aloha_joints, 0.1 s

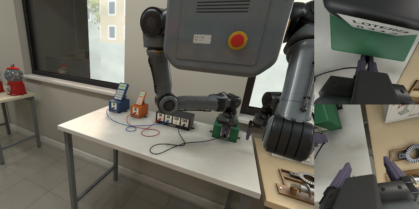R joints -39 -7 9 137 -32 -85 22, 246 -237 915, 21 0 -98, 0 -100 0, 94. L joints 8 -4 -52 88 3 -92 49, 348 -85 849, 9 0 -100, -1 -100 0, 11. Torso joints 542. Base. Camera -631 -61 1284, 88 37 -30, 40 -91 7
[0.139, -0.064, -0.914, 1.529, 0.054, -1.611, 0.853, 0.12, -0.686, -0.116, 0.151, 2.398, -0.562, -1.484, 0.376, 1.00, 0.542, 0.000, 0.000, 0.000]

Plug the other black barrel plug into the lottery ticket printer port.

[0.150, -0.076, -0.900, 1.509, 0.050, -1.606, 0.843, 0.00, -0.684, -0.118, 0.152, 2.398, -0.562, -1.485, 0.373, 1.00, 0.542, 0.000, 0.000, 0.000]
